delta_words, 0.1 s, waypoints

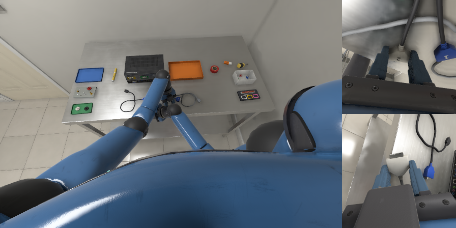R -133 744 350, -67 70 26, -41 -64 65, 38. L -6 761 415, 16 95 -26, 86 -1 50, 38. Camera 1629, 0 91 42, 100 0 0

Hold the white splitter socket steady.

R right 0 tipright 1 close 38 L right 0 tipaway 0 close 10
